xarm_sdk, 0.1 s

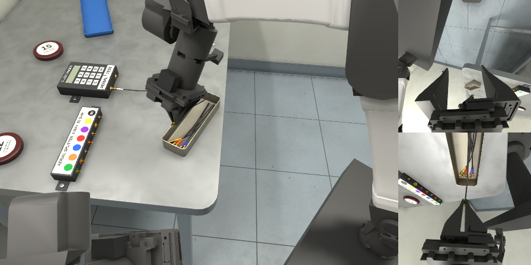R 477 -228 104, 3 49 -87, -99 -7 -7, 5. L 272 23 119, -1 -54 -84, 74 56 -37, 75. Camera 201 34 559, 39 -46 -80, -76 -65 1
right.set_servo_cartesian([476.6, -228.3, 103.9, -175.1, 29.2, -83.4])
right.set_gripper_position(54)
left.set_servo_cartesian([272.4, 23.1, 119.4, -156.6, 23.1, 136.6])
left.set_gripper_position(850)

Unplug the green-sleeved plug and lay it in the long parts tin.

right.set_servo_cartesian([476.5, -228.4, 101.6, -175.0, 29.3, -83.2])
right.set_gripper_position(0)
left.set_servo_cartesian([272.5, 23.1, 119.4, -156.6, 23.1, 136.5])
